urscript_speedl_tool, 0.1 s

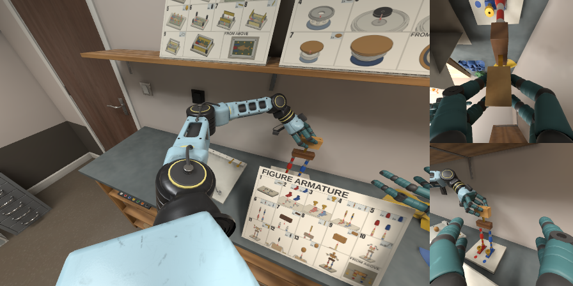R 512 316 245, -10 8 99, 100 0 10, 112, tips 19 -66 131, 19 66 131, -19 66 131, -19 -66 131. L 397 368 479, 73 62 -28, 37 -2 93, 21, tips 19 16 131, 19 -21 131, -19 -20 131, -19 18 130. Base. Head 72 38. Camera 653, 0 62 78, 100 0 0

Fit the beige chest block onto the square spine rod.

speedl(in_tool([0.000, 0.000, 0.000, 0.00, 0.00, 0.00]), a=5) # right
rq_move(0) # right
set_thumb([0.000, 0.000, 0.000]) # right
set_index([0.000, 0.000, 0.000]) # right
set_middle([0.000, 0.000, 0.000]) # right
set_ring([0.000, 0.000, 0.000]) # right
speedl(in_tool([0.000, 0.000, 0.000, 0.00, 0.00, 0.00]), a=5) # left
rq_move(240) # left
set_thumb([0.000, 0.106, 0.050]) # left
set_index([0.000, -0.189, 0.104]) # left
set_middle([0.000, -0.190, 0.105]) # left
set_ring([0.000, 0.160, 0.092]) # left
set_base([0.000, 0.000, 0.00])
set_head([0.00, 0.00])
